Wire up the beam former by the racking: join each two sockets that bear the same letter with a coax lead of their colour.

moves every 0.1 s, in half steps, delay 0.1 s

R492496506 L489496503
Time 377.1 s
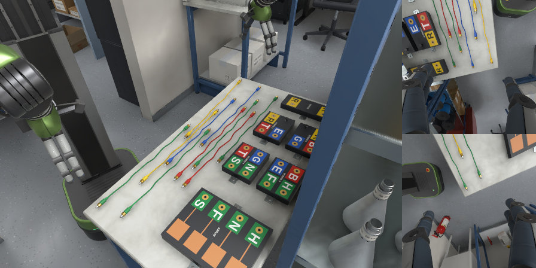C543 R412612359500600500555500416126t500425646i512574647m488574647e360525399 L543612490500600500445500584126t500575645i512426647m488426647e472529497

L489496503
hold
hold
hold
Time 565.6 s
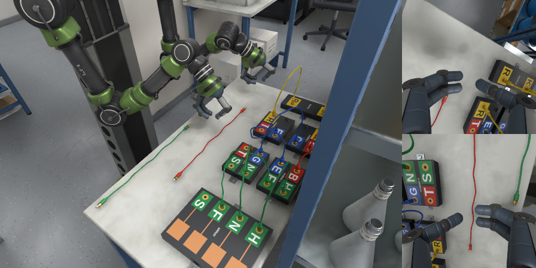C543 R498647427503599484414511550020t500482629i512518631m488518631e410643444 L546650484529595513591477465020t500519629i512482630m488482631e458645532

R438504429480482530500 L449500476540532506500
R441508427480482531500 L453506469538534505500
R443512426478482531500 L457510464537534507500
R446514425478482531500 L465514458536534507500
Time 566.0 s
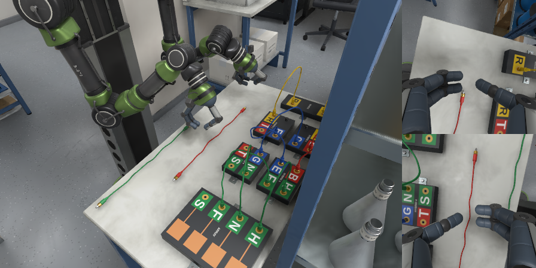C543 R488648415489596473408501540020t500482629i512518631m488518631e407644442 L538650481530591529583490445020t500519629i512482630m488482631e459645532

R448518425479482529500 L470518455536534505500
R450522426479482529500 L474524454537534503500
R452526425479482529500 L478528456537536503500
R454532425478484531500 L482534457535536502500
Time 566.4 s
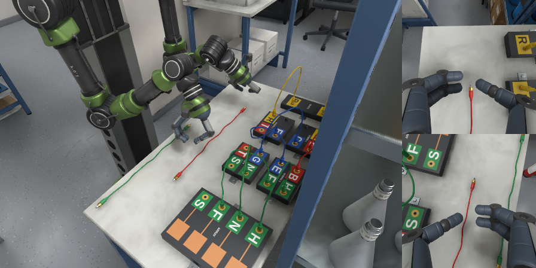C543 R479651402477589460405489530020t500482629i512518631m488518631e403644442 L533653473534584541571506430020t500519629i512482630m488482631e461645529

R455538428478484531500 L485536460535536502500
R462542438478482531500 L489538467535536502500
R471544451480482530500 L493536475535536502500
R481542467482484526500 L494532486531532501500
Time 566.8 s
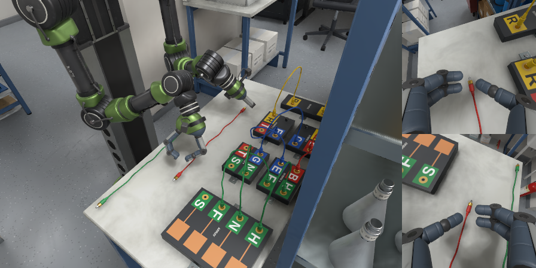C543 R472657390467578447406475523020t500482629i512518631m488518631e398645442 L531659467543575550555523419020t500519629i512482630m488482631e462645526

R489538480485486523500 L496526493525528501500
R494526492 L497518497515518500500
L498508499
R499504502498498501500
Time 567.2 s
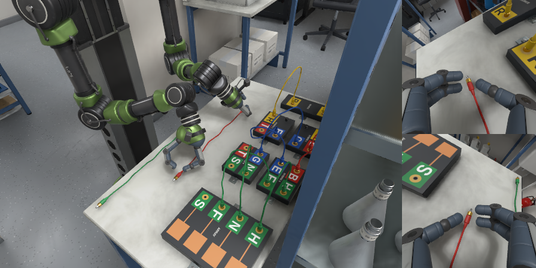C543 R470663386462569438408466519020t500482629i512518631m488518631e395645443 L531663466550569553542534416020t500519629i512482630m488482631e462645526

R499500502
hold
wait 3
L499500504
R499500504
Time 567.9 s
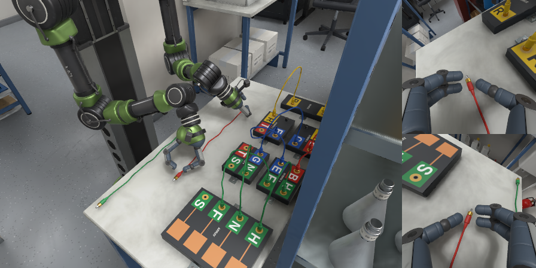C543 R470663386462568438408466518020t500482629i512518631m488518631e395645443 L531663466550569553542534416020t500519629i512482630m488482631e462645526

hold
hold
hold
R496508499 L497508503
R492516498t500502499i500497499m500498499 L495518503t500497499i500502499m500502499
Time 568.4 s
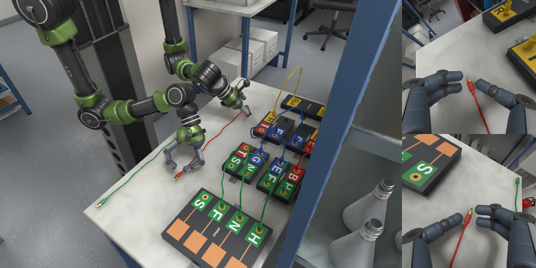C543 R470664387462568438408466518020t500482629i512518631m488518631e395645443 L531663466550569553542534416020t500519629i512482630m488482631e462645526

R490526497t500501501i500498500m500498500 L494528505500502500500t500498500i500502500m500502500
R492530500t500503499i500497499m500497499 L494532505t500496498i500503499m500503499
R494530500t500506497i500495498m500495498 L497532503t500500501i500500501m500500501
R496528501t500500501i500499500m500499500 L497528503t500500501i500500501m500500501
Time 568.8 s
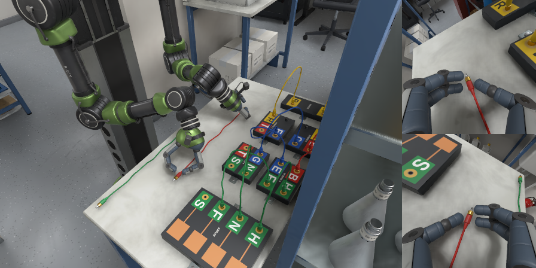C543 R470667386462568438408466519016t500483629i512516631m488516630e393645443 L531667466550568553541534416016t500517629i512484630m488484630e461645528

R498522501i500501501m500501501 L499522502
R500516500t500497502 L499516502
R499510502 Lm500501499
hold
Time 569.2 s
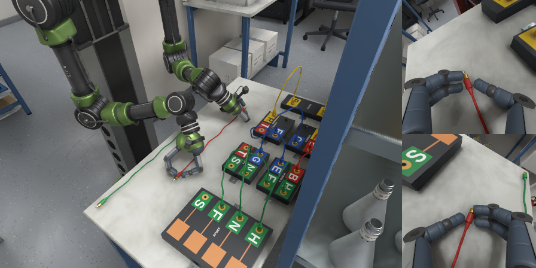C543 R469671386462568437408466519013t500485629i512515631m488515630e392645443 L531671466551568552541534415015t500516629i512484631m488484631e461645529

Rt500497502 Lt500502501
R498506501t500496503 Lt500503502
Rt500495503
Rt500494503 L497506503t500504503
Rt500502502i500495500m500495500 Lt500498502i500506499m500505500
Lt500497502
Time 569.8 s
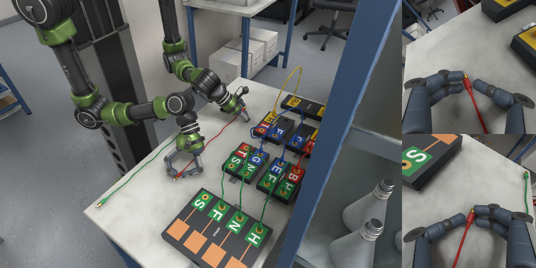C543 R469671386463568437408467519013t500486628i512516631m488516631e392645443 L531671466551569552541533415013t500515628i512484631m488484630e461645529

Rt500503502i500495500m500495500 Lt500497501
Rt500504501i500495500m500494500 Lt500496501i500505500m500505500
Rt500504501i500495500 Lt500498500i500504500m500502500
Rt500505501i500495500 Lt500501500i500504500m500500501
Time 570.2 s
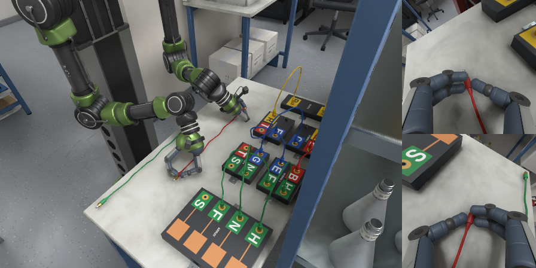C543 R469671386462568437408466518005t500490629i512510631m488514631e392645443 L530671466551569552541534415005t500511629i512490630m488487630e461645529

Rt500503498i500497498m500496498 Li500505500
Rt500510491i500493494m500490494 Lt500496498i500502499m500503499
Rt500516485i500488491m500483490 Lt500487492i500507495m500509496
Rt500516485i500487491m500481489 Lt500481486i500511491m500515492
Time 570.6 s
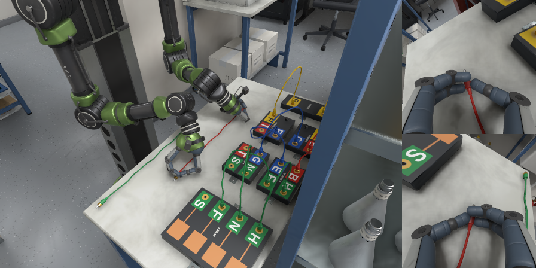C543 R469671386462568438408466518000t500495626i512504628m488515631e392645443 L531671466551569552541534415002t500510628i512495630m488487630e461645529

R499502502t500513490i500490494m500480489 L498502501t500483486i500512491m500517490
R499494502t500513492 L498498501t500486490i500510494m500519489
R501484504501504496500 L499490502496496501500t500487491
R501472504505508489500i500492495m500480488 L499480502489490501500i500507496m500520489
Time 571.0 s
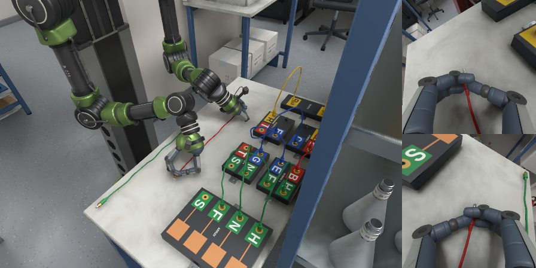C543 R469671386462568438408466518000t500496625i512500626m488514630e392645443 L530671466550569552541534416000t500505625i512500626m488487630e461645529

R505458506511514478500t500511493i500494496m500482489 L500468500480482502500t500488492m500519489
R508448509516518469500t500507496i500496498m500484491 L498460499473474506500t500491496i500504498m500516491
R514442515519522464500t500504499i500499500m500487493 L499454496467468506500t500494498i500501499m500514492
R521442521519524464500t500503499 L500450494464466508500t500496500i500500501m500511494
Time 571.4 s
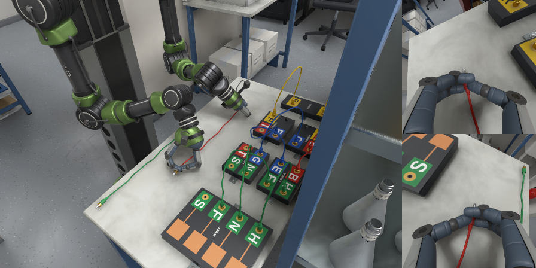C543 R470665387466577445406476524000t500496626i512501627m488514631e393645443 L530666466543575549549526417000t500505626i512500627m488487631e461645528

R530446526519524464500i500499499m500488493 L499450489463466505500t500496499
R535450530520524462500 L500450487463468505500i500501499m500512493
R541456531520524462500 L498452485463468505500t500494497i500503498m500513492
R542460534520524462500 L498454480463468505500
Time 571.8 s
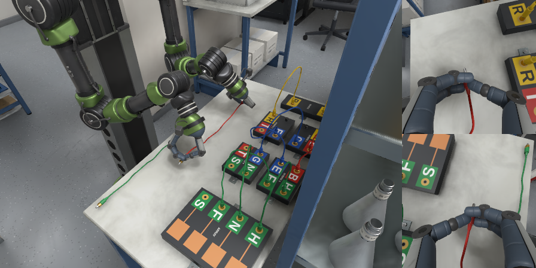C543 R476656391477588459407492535000t500495627i512502628m488513631e397645442 L530659464532586539564511424000t500506627i512498628m488487631e463645525

R544466534520524462500 L497456476461468503500
R545470537522524463500 L499460470461468503500
R548476536522524463500 L498466466460468502500t500495498
R551478537522524461500t500505498i500497498m500487492 L501472463460470502500
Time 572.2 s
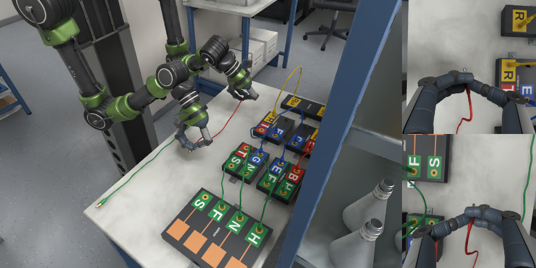C543 R483651397492596472412507548000t500495627i512502628m488513631e401644441 L530652459524594524577497436000t500506627i512499628m488487631e465644522

R552484535521524460500 L502478461460472502500
R552488535521524460500 L504482459458474502500
R555492534520524462500 L507488458458474502500
R555494534520524462500 L509494457455474503500
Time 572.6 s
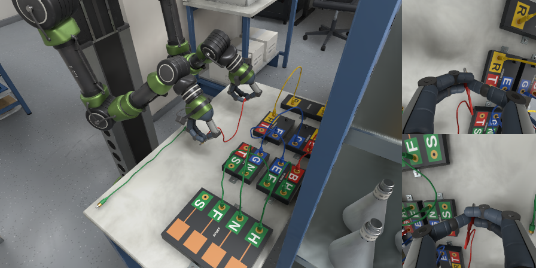C543 R493648403511598484423519561000t500495627i512502628m488513631e403644441 L531648452520598505586484452000t500506628i512499628m488487631e467644520

R558498530520524462500 L511500457455476503500t500495499m500514491
R556500528520524462500 L513506458455478503500
R559504525521522460500t500504499m500487491 L516510461453480502500
R560508523521522460500 L518514462453480502500
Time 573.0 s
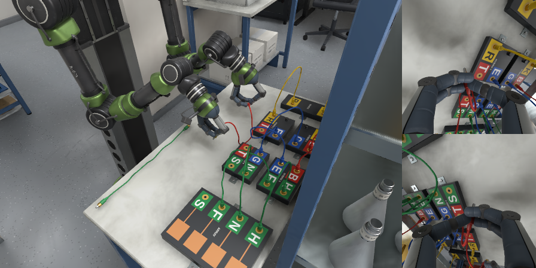C543 R503648408530595492437526573000t500495627i512502628m488513631e403644441 L533648444520597483592476469000t500506628i512499628m488487631e466644521

R559512518521524460500 L521516465453482502500
R559516514520524462500 L521518467453484502500
R558520507520524462500 L524522470451484504500
R560524502520524462500 L526522470450486506500
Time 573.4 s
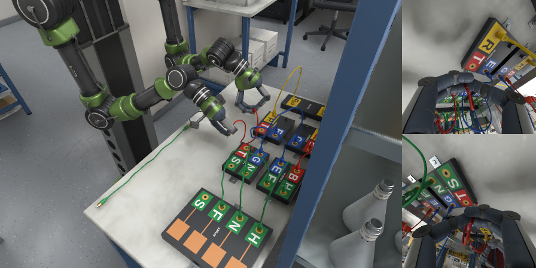C543 R514650411549587497454529584000t500494628i512502628m488513631e402644441 L536651438521589460595472486000t500506628i512499628m488487632e464645525

R554526496521524460500 L527524475450486506500
R547526491521524460500 L525522479451488508500t500496498m500515489
R535524488520522462500 L520520483454490507500
R527520487516520467500 L516514488460492507500
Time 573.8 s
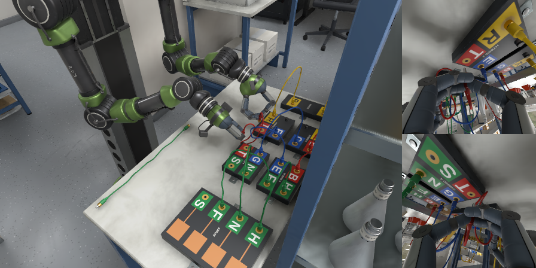C543 R523654410567575499472526592000t500494628i512502628m488513631e401645442 L541655433521576439596474501000t500506628i512499628m488487631e461645530

R516514488513514477500 L511510493471494506500
R508508494 L505504497482496503500
hold
R500500500501502498500t500504500m500486490
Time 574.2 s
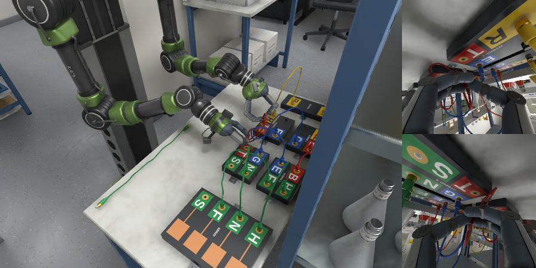C543 R526656409575566499482522596000t500494628i512502628m488513631e399645442 L543656431521566428597477508000t500506628i512499628m488487631e459645532

hold
hold
Lt500496500
R498500501498498499500 L500500500498500499500
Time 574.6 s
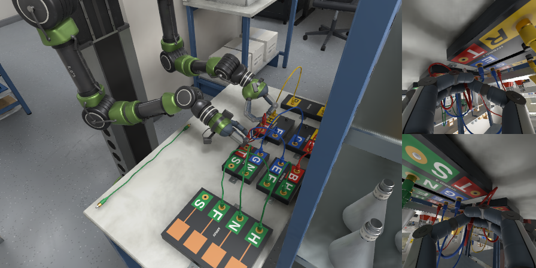C543 R527656409576565498483522596000t500494629i512502628m488513631e399645442 L543656431522565427597477509000t500506628i512499628m488487631e458645533

R496512501495496494500 L499510502491500495500
R495524503490494491500 L499520504483500493500
R495528503492494491500 L496524505485500493500
R495522503 L497520503
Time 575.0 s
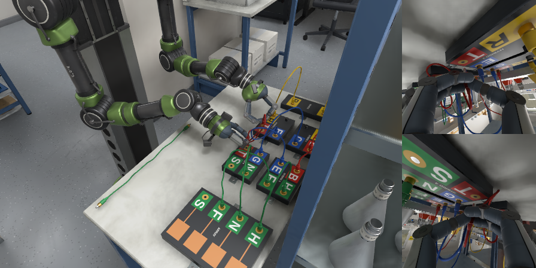C543 R526659409578563498481526595000t500494629i512502628m488513631e397645442 L543658431523561424596476510000t500507629i512499628m488487631e457645534

R498518501 L498516501
R498516499 L498514499
L498510499
L498506501
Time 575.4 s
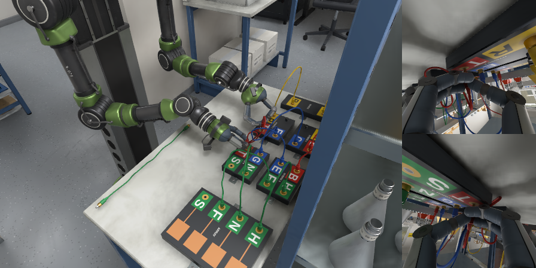C543 R526662409579562498481527594000t500494629i512502628m488513631e395645443 L543661431524559423596475510000t500507629i512499628m488487631e455645536

R498504501t500505498i500497498m500485489 Lt500493497i500504497m500517487
Rt500507497i500495497m500483488 Lt500491496i500505496m500518486
Rt500509495i500494496m500482486 Lt500489494i500507495m500519484
Rt500511494i500492495m500480485 Lt500488493i500508494m500521483
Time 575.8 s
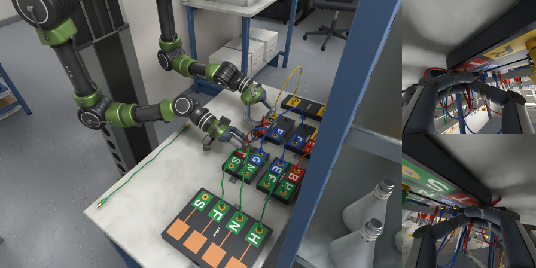C543 R526662409579562498481527594000t500495628i512501628m488513631e395645443 L543661431524558422596475510000t500506629i512499628m488487631e455645536

R498504499t500514491i500491493m500478482 L499504502t500485490i500510492m500523480
R498508499i500491493 L499508502t500486491
R498512499498500506500t500514491i500490493m500477481 L499512502502500501500t500485491m500524480
R498514499499500516500 L498516499508500502500t500486492
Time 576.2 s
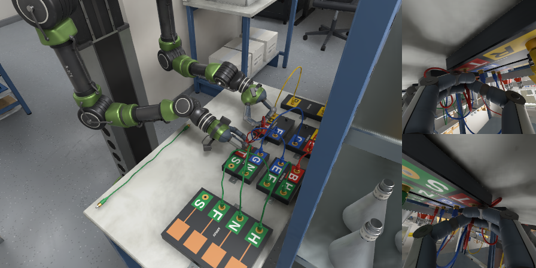C543 R526662409579562498481527594000t500495627i512499627m488513631e395645443 L543661431524558422596475511000t500505628i512501627m488487631e455645536

R498516499500500527500t500514492i500491494 L498520499513500504500
R498518499500500534500 L500520500516500503500
R498520501501500530500 L500522500513500504500
R496520501 L500522500510500503500
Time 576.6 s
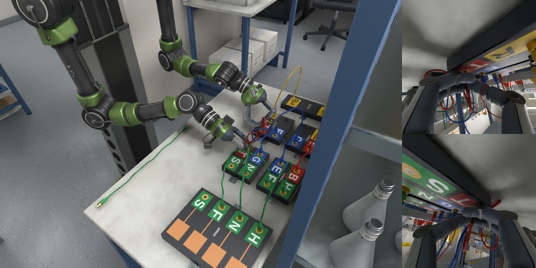C543 R526663409570571498477525594000t500495627i512498627m488513631e399645442 L543662431523562425596475509000t500505628i512501627m488487631e456645535

R496522501501500511500 L499526502
R494524500t500518485m500480489 L499530502506500502500t500482485i500509494m500520488
R494530500 L499532502
R494536500 L499534502
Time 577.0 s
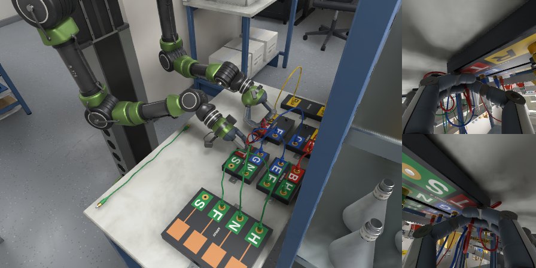C543 R526664409567574499476523594000t500495627i512498627m488514631e402644441 L543664431523564427597476509000t500505627i512502626m488487631e457645534

R496542501 L499540502
R496546499 L499546502
R494550498 L501548502
L501550502
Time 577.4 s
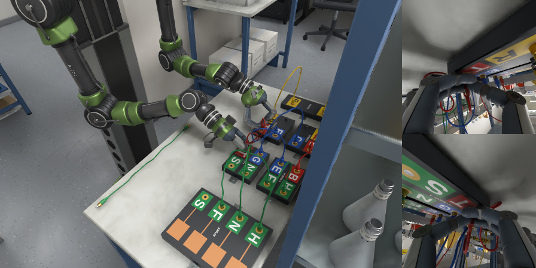C543 R526664409568574499476523594000t500495627i512498626m488513631e402644441 L543664431523564426597476509000t500505627i512502626m488487631e457644534

R494536498 L501536502
R494512498 L501512502
R494500498 L501500502
R496498499 L501498502
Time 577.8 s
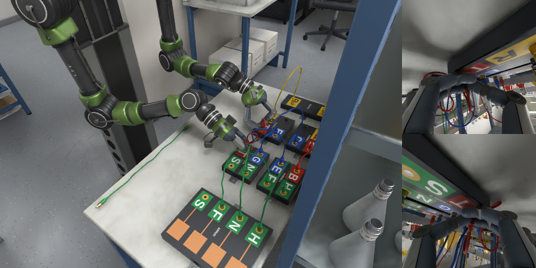C543 R526664409567575499476522594000t500495627i512498626m488513631e402644441 L543664431522565427597477509000t500505627i512502626m488487631e458645534

hold
hold
hold
Rt500515488i500494496m500481489 Lt500491493i500504497m500511494
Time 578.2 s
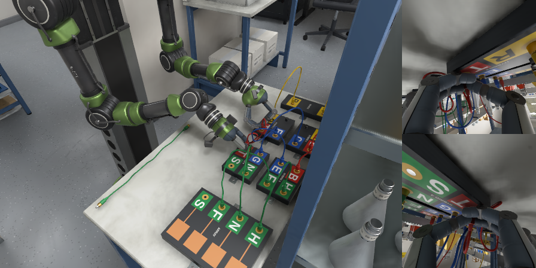C543 R526664409566575499476523594000t500496627i512498627m488514632e402645441 L543664431522566428597477508000t500505627i512502626m488487631e457645534

R493500502t500504495i500504500m500490493 L497498503t500500499i500501500m500501500
Rt500491501i500515503m500500497 Lt500502500i500499500m500499500
Rt500486503i500516503m500504499 Lt500503500i500498500m500497500
Rt500485503i500518504m500505499 Lt500503500i500496500m500496500
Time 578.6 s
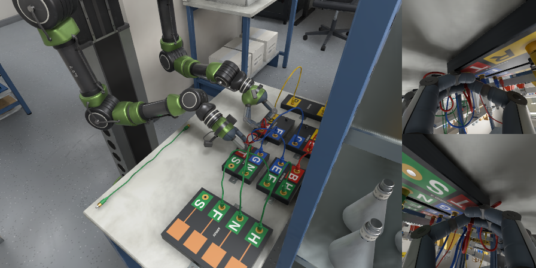C543 R526664409566575499476523594000t500492627i512505628m488514631e402644442 L543663431522566428597476508000t500507627i512501627m488486632e457645534

R498498499i500512502m500505500 Lt500508501i500487501m500493499
Rt500496500i500510502m500502500 Lt500510502i500485503
Rt500501500i500509502 Li500486503m500498499
Rt500501500i500508503 Lt500505501m500502499
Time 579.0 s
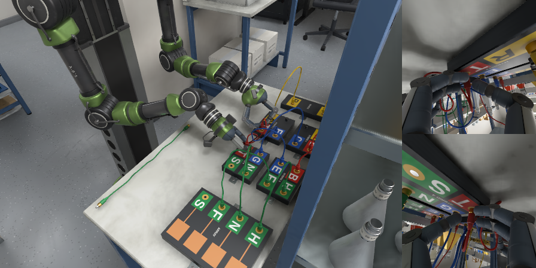C543 R525664409566575499476523594021t500480629i512516629m488518630e402644442 L543663431522566428597476508013t500515628i512489629m488480631e457645534

Rt500501500 Li500494502
Li500495502
R497502503 L497500503i500495502m500501500
R495500503i500506504 L496498505i500494502
R493498502 L496496507
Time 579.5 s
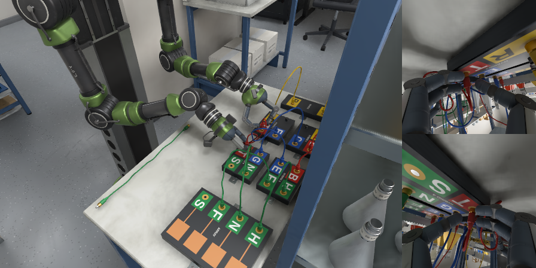C543 R525664409566575499476523594020t500481629i512518629m488518630e402644441 L543663431522566428597476508018t500518629i512484629m488482630e457645534

R486492506 L493494510i500495502
R471488512 L488492517t500501501
R455480518499502504500i500503502 L480486525502502499500
R437470520497504510500i500498499 L471482533511504497500i500502500
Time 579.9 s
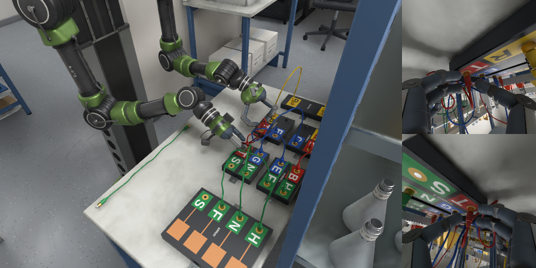C543 R523662410565576499476523594023t500481629i512523633m488518630e400645442 L542662433522566428597476508021t500519629i512479631m488482631e456645535

R422464522494506521500i500495498 L463476539521506494500
R411460519491510531500 L455474543534508492500i500503499
R402462514490512539500 L453472544541512490500
R398462506491512543500 L449472543547514489500
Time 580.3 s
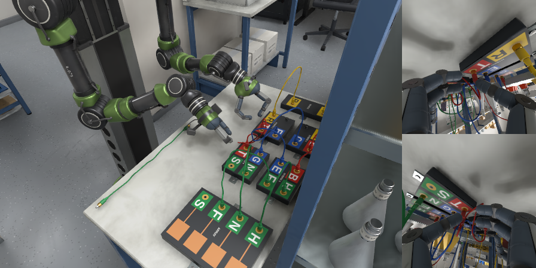C543 R510657413556583493477524594021t500481629i512519631m488518630e395645443 L536659440522574436596472502020t500519630i512481631m488482631e453644539

R396466499494510546500 L447474542547516489500
R394468490495508549500 L443474541549516492500
R394472484497504549500 L440474538548518494500
R394476478499502550500 L439474534548518494500
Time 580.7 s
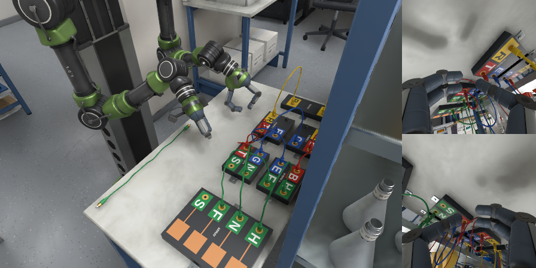C543 R492652412533594487476522595021t500481629i512519631m488518630e394645443 L527655447522587456594469485020t500519630i512482631m488482631e453644540

R396478470500498548500 L436476531545520495500
R396482464500494548500 L435478526545522495500
R397484460500488546500 L432480523545524497500
R398490456502484547500 L430480516545524497500
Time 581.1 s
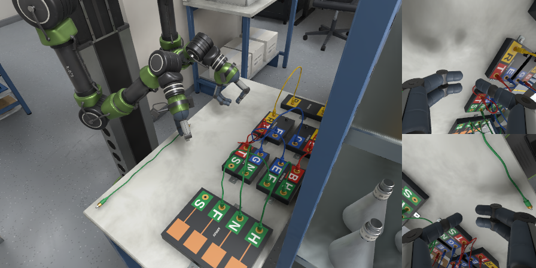C543 R475648407507599487470515594021t500481629i512519631m488518630e396645443 L517651453521595478590472467020t500519630i512482631m488482631e456644539

R400492452503480545500 L427484513545526497500
R403496449502478542500 L427486507543526496500
R404498445500476540500 L426490502541528496500
R404502443500474540500 L426494496541528496500
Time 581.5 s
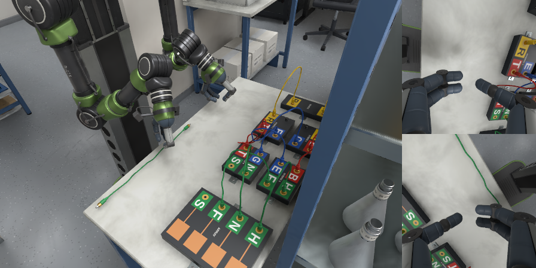C543 R458647399484598488457504590021t500481629i512519631m488518630e394645443 L506649455522598499583481448020t500519630i512482631m488482631e459645535

R405504442499470537500 L426498490540530498500
R408506438499468537500 L426504483540532498500
R411510437498468535500 L427508480539532497500
R411514435498468535500 L429512474539532495500
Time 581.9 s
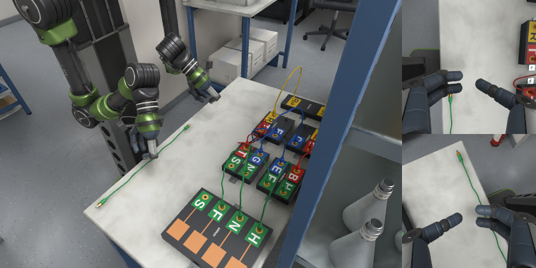C543 R442648389466592484443493582021t500481629i512519631m488518630e389645445 L494649453526595517572493431020t500519630i512482631m488482631e460645528

R413518436496466532500 L434518471537532495500
R414522434496464532500 L437524468537534495500
R416526434494464532500 L441532467535534494500
R420532434493464531500 L445540468535534494500
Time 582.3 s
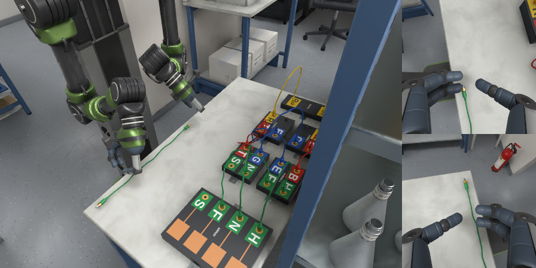C543 R428651377453585474430482570021t500481629i512519631m488518630e384644450 L483652449533589532558508419020t500519630i512482631m488482631e459644520

R426540440493464529500 L454546471535534494500
R439544448493462529500 L465548477535536494500
R453546463492464527500 L476544484531534493500
R470544476491468522500 L486538491527530494500
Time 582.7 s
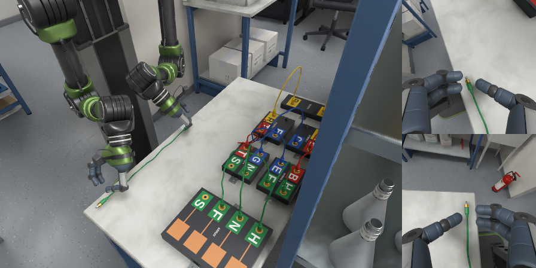C543 R416658367446575461421472555021t500481629i512519631m488518630e380643457 L476659444544579542542523412020t500519630i512482631m488482631e457643515

R483536488493478517500 L493528496518522495500
L498516499511512497500
hold
R499502502499498502500
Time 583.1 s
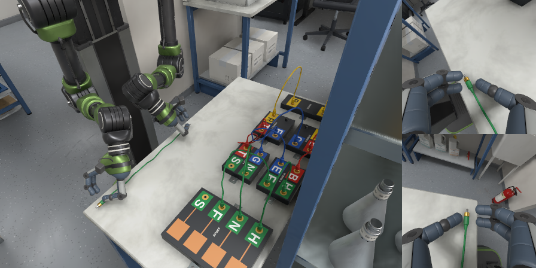C543 R413663364445568452418466546021t500481629i512519631m488518630e377641463 L475663443552573545532532411020t500519630i512482631m488482631e456643514

hold
hold
R498508506 L498508508t500499500
R498518508t500503498i500497498m500498499 L498520512498498501500t500497498i500502499m500502499
